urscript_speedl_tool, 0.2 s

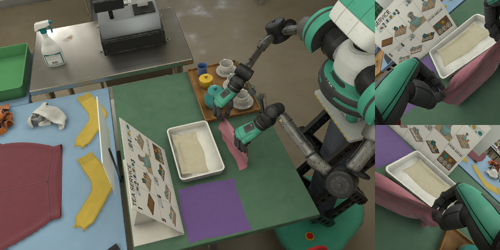R 75 1151 1102, 3 100 -6, -93 0 -38, 0, tips 16 44 122, 22 57 125, 4 56 124, -13 52 122, -28 55 109. L 136 1137 933, -2 100 5, 98 1 18, 0, tips 15 -33 124, 20 -48 125, 4 -47 125, -13 -47 122, -27 -49 110. Base. Camera 1282, -5 73 68, 100 7 0

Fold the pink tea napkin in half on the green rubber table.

speedl(in_tool([0.002, -0.034, 0.047, 0.00, 0.00, 0.00]), a=5) # right
rq_move(254) # right
set_thumb([0.000, 0.000, 0.000]) # right
set_index([0.000, 0.000, 0.000]) # right
set_middle([0.000, 0.000, 0.000]) # right
set_ring([0.000, 0.000, 0.000]) # right
set_little([0.000, 0.000, 0.000]) # right
speedl(in_tool([0.000, 0.038, 0.044, 0.00, 0.00, 0.00]), a=5) # left
rq_move(255) # left
set_thumb([0.000, 0.000, 0.000]) # left
set_index([0.000, 0.000, 0.000]) # left
set_middle([0.000, 0.000, 0.000]) # left
set_ring([0.000, 0.000, 0.000]) # left
set_little([0.000, 0.000, 0.000]) # left
set_base([0.000, 0.000, 0.00])
